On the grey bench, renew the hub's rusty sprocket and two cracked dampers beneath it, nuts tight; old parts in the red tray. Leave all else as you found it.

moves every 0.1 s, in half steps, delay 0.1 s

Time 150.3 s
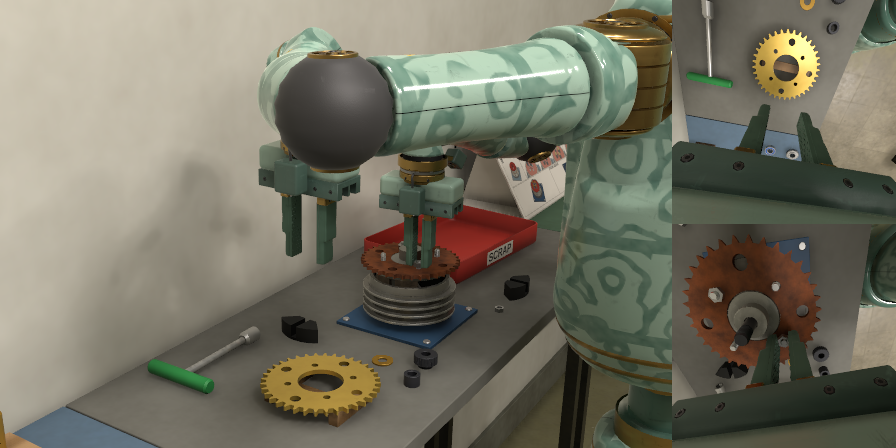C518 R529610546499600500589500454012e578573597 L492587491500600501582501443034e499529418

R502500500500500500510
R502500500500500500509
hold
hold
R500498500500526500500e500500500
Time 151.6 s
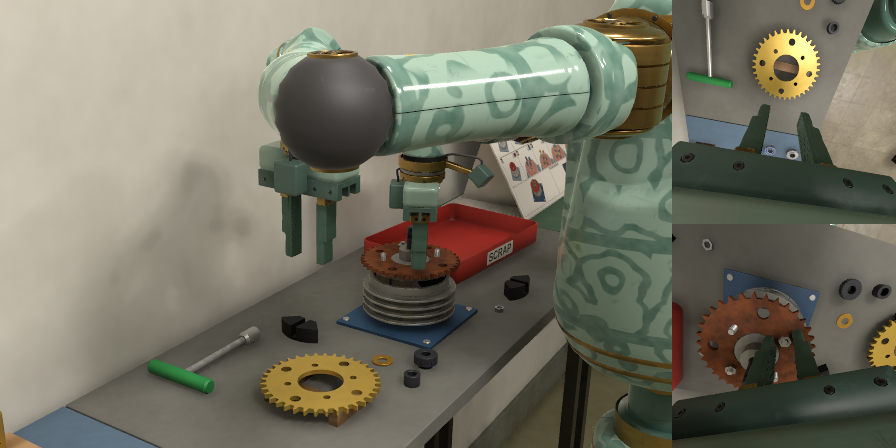C518 R529611546499600500476500403021e576566601 L492587491500600501582501443034e499529418

R502498500500618500500e492476509
R502498500500618498500
R500500500498618498500
R500500500500618500500e495480507
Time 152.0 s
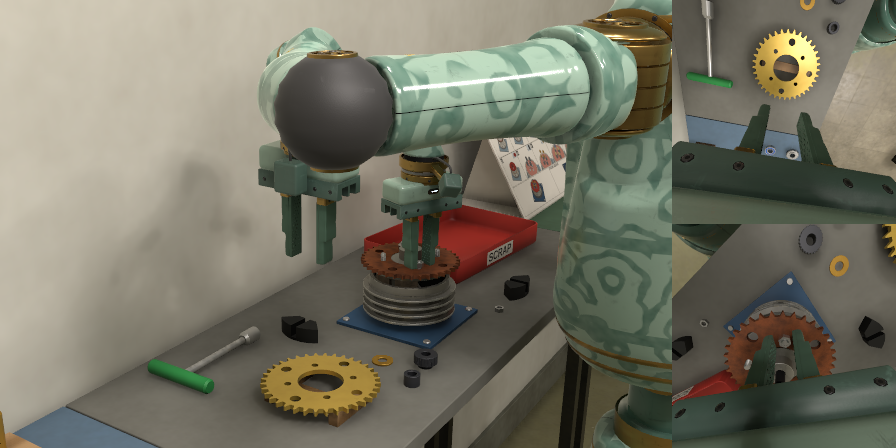C518 R529611546499600500411499455021e574561603 L492587491500600501582501443034e499529418

R500498500500620500500
R502498500500620500500
R500498500498620500500e493476505
R500498500498618500500
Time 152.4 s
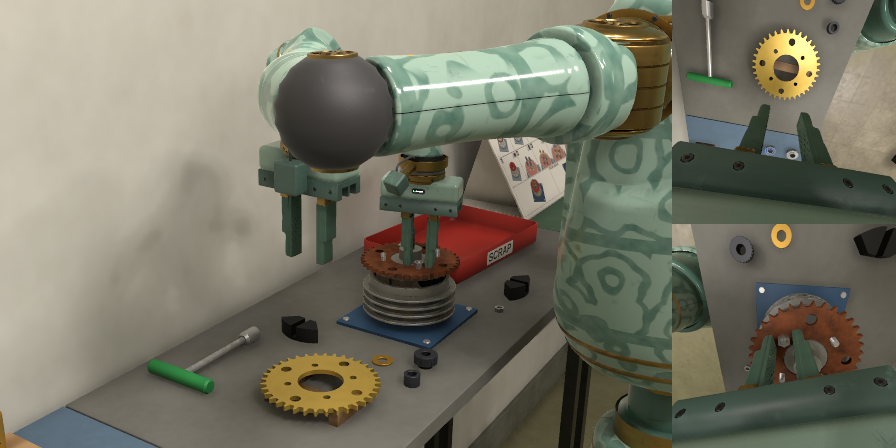C518 R529611546499600500404499530021e573555605 L492587491500600501582501443034e499529418

R502500500498618498500
R502498500500618498500e494478501
R500498498500620500500
R500500498500620500500
